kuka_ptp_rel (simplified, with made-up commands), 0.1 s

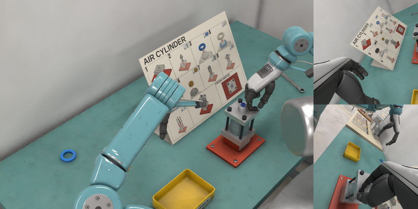R joints 123 50 -85 106 118 -70 -20, 495 -133 170, 0 -1 -100, 20 98 -1, 6, tips 15 33 124, 15 63 126, 7 45 64. L joints 128 52 -76 113 88 -87 47, 526 191 231, 0 0 -100, -96 28 0, 63, tips 15 -8 125, 21 -86 126, 4 -86 126. Torso joints 151. Base. Camera -159 618 1005, 64 -40 -66, -52 -85 0

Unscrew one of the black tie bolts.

R: PTP_REL {A1 2.82, A2 0.31, A3 -2.32, A4 3.82, A5 -7.11, A6 0.69, A7 15.81}
R: GRIP(10.3)
R: SET_middle({middle_x -1.0, middle_y -1.0, middle_z 1.4})
L: PTP_REL {A1 -0.05, A2 -0.08, A3 -0.05, A4 -0.16, A5 -0.04, A6 0.04, A7 -0.08}
L: GRIP(63.5)
